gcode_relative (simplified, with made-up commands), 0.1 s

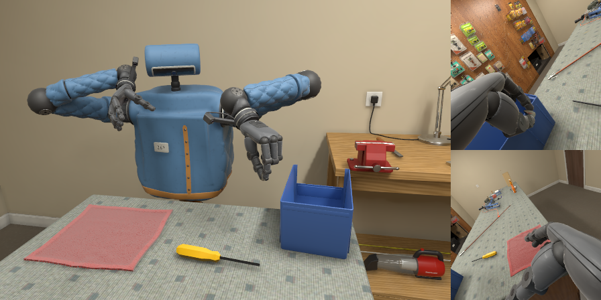R 384 -12 256, 32 78 -54, 88 -46 -14, 96, tips 17 -13 122, 29 106 123, 6 107 125, -18 107 121. L 585 415 161, 26 18 -95, -63 -71 -31, 0, tips 16 -34 123, 24 -56 124, 6 -45 63, -13 -42 57. Camera 1292 489 452, -92 -22 -31, -22 97 -3

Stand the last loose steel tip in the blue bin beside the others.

T1 G91 G1 X-0.1 Y0.6 Z0.0
T2 G91 G1 X-5.7 Y17.5 Z4.1 A0.7 B2.4 C-2.9 S0.0
